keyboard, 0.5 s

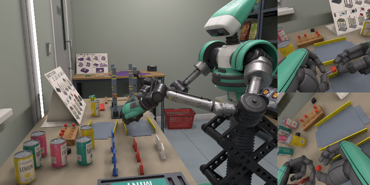R -41 316 1065, -2 33 -94, -82 54 21, 21, tips 15 28 124, 24 65 125, 6 65 125, -10 40 66, -21 39 60. L -44 338 1022, -8 84 53, 100 9 2, 0, tips 17 -37 107, 19 -53 107, 7 -45 64, -10 -42 57, -22 -41 52. Base. Camera 1229, 0 20 98, 100 2 0

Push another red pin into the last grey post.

R> a1 f5 s11 x17 thumb 0 9 1 index 0 -9 0 middle 0 -9 0 L> thumb 1 0 -1
